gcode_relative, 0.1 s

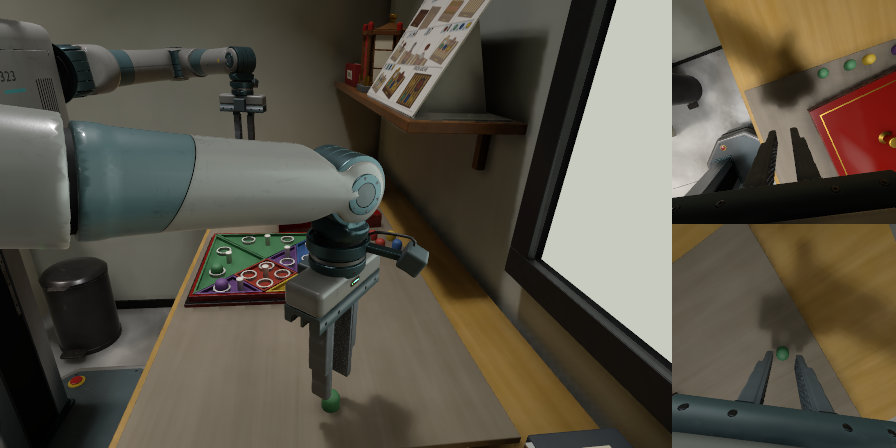R 651 -432 870, 0 0 -100, -64 -76 0, 36. L 468 403 970, 0 0 -100, 98 -17 0, 22. Base. Camera 598 -800 1247, 12 91 -40, 99 -12 4

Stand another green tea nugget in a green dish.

T1 G91 G1 X-0.2 Y0.8 Z-5.0
